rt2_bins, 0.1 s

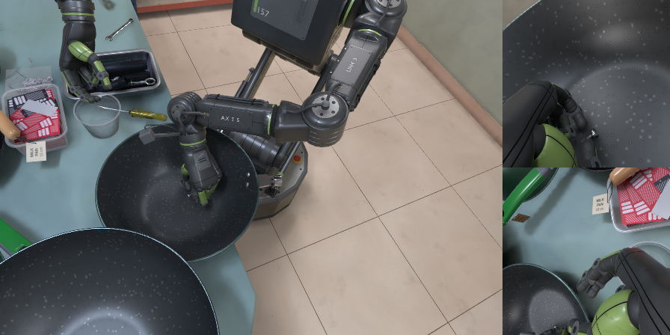R 523 -209 207, 23 87 -43, 46 -48 -74, 32, tips 15 23 124, 24 70 125, 7 70 125, -10 40 66, -22 39 59. L 531 32 3, 16 -7 -98, -40 -91 0, 6, tips 18 -32 106, 18 -62 108, 6 -43 74, -10 -40 66, -21 -39 60. Camera 849 244 750, -53 -15 -83, -48 86 16

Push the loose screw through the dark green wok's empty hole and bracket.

0 128 128 128 128 128 128 169 128 128 128 128 128 128 128 128 128 128 128 128 128 128 128 128 128 126 128 128 128 239 128 128 128 128 128 128 128 128 128 128 128 128 128 128 128
